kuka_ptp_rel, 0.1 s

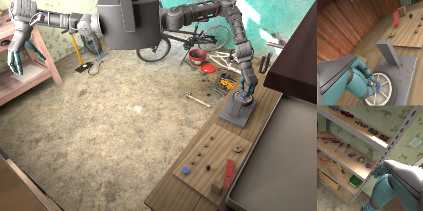R joints 2 104 28 120 86 -86 69, 454 -396 403, 9 12 -99, 85 -53 1, 96, tips 15 -12 123, 21 106 124, 4 106 125, -13 107 122. L joints 78 111 -95 115 68 -41 32, 392 589 97, -1 0 -100, -95 -31 1, 10, tips 15 -34 124, 23 -61 125, 6 -57 124, -10 -42 56. Torso joints 465. Base. Camera 1237 128 882, -71 -1 -70, 5 100 -6

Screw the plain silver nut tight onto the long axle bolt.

L: PTP_REL {A1 0.09, A2 -0.34, A3 -0.03, A4 -2.52, A5 9.85, A6 0.80, A7 -14.55}
L: GRIP(0.0)
